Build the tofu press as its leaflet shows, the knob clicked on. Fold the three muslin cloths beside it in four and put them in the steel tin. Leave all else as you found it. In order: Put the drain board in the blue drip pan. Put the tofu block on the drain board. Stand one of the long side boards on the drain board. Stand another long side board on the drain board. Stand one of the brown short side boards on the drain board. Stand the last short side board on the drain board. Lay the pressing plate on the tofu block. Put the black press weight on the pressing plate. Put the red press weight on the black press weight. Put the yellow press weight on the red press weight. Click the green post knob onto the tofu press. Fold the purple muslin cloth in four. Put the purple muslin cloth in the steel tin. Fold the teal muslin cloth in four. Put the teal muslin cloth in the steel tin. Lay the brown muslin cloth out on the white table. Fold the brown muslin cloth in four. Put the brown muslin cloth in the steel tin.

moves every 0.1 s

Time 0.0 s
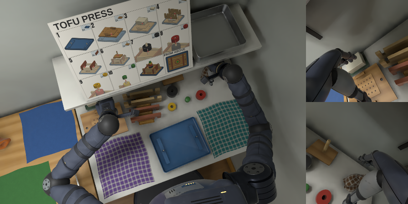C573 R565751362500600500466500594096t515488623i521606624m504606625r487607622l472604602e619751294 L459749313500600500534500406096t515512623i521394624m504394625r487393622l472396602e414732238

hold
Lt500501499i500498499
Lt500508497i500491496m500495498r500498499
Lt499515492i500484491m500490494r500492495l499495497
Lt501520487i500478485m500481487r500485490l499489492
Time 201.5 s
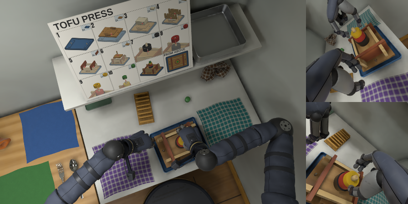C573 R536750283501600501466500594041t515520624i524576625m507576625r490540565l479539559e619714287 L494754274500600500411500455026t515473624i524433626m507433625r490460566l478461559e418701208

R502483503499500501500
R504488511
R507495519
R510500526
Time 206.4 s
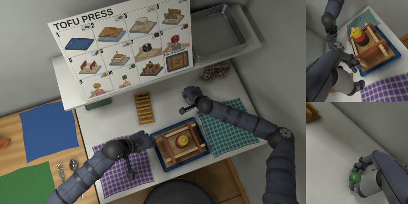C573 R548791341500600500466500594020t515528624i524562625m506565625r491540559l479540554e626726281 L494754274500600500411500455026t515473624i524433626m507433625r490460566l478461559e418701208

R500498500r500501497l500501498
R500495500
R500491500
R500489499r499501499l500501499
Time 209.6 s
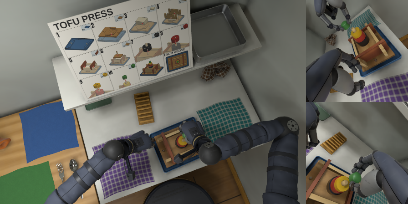C573 R536743286500600500466500594020t515528624i524562625m506565625r490543556l478542551e622710287 L494754274500600500411500455026t515473624i524433626m507433625r490460566l478461559e418702208

R498501488
R498502491
R499503494
R500503497
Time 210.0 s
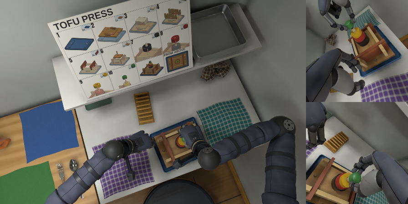C573 R536744282500600500466500594020t515528624i524562625m506565625r490543556l478542551e619710288 L494754274500600500411500455026t515473624i524433626m507433625r490460566l478461559e418702208

R500503499
hold
hold
hold
R499501500501500500500
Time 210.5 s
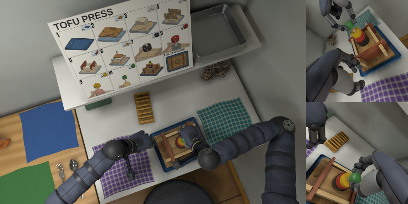C573 R536745282500600500466500594020t515528624i524562625m506565625r490543556l478542551e619711288 L494754274500600500411500455026t515473624i524433626m507433625r490460566l478461559e418702208

R499502499
R499503499
R499503500500500501500
R500503500
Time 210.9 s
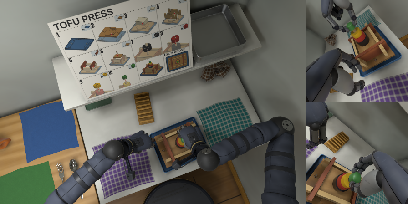C573 R535746282499600500466499594020t515528624i524562625m506565625r490543556l478542551e619712288 L494754274500600500411500455026t515473624i524433626m507433625r490460566l478461559e418702208

R501503500
R500503500
R500503500
R500503500
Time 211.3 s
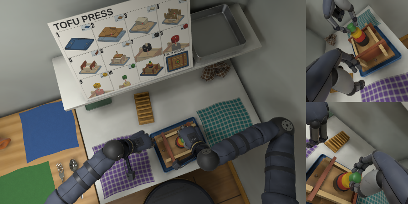C573 R535747282499600500466499594020t515528624i524562625m506565625r490543556l478542551e619713287 L494754274500600500411500455026t515473624i524433626m507433625r490460566l478461559e418702208

R500503500
hold
hold
hold
R500501499t501516495i498493498m500491496
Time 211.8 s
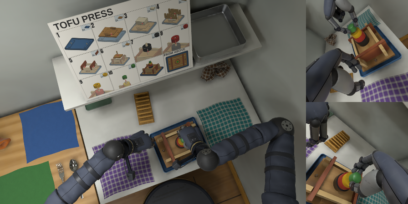C573 R535748282499600500466499594020t515528624i524562625m506565625r490543556l478542551e619713287 L494754274500600500411500455026t515473624i524433626m507433625r490460566l478461559e418702208

R500502499t501517495i498492498
R500503500t501518495
R500503500t501517495
R500503500
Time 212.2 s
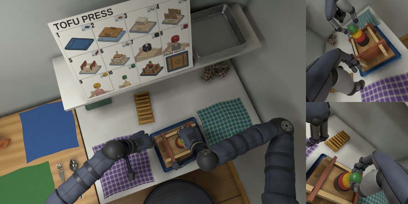C573 R535749282499600501466499594020t515528624i523562625m506564625r490543556l478542551e619714287 L494754274500600500411500455026t515473624i524433626m507433625r490460566l478461559e418702208

R500503500t501519494m500490496
R500503500t501521493i498490497m500489496
Rt502523492i498489496m500488495
Rt502525492
Rt502524492
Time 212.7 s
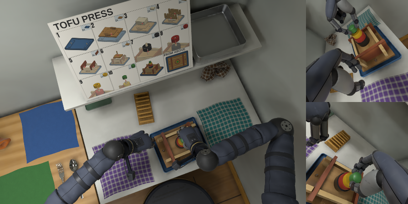C573 R535750282499600501466499594019t515529624i523561625m507564625r490543556l478542551e619714287 L494754274500600500411500455026t515473624i524433626m507433625r490460566l478461559e418702208

hold
R501502500
hold
R500503500
R500503500
R500504500
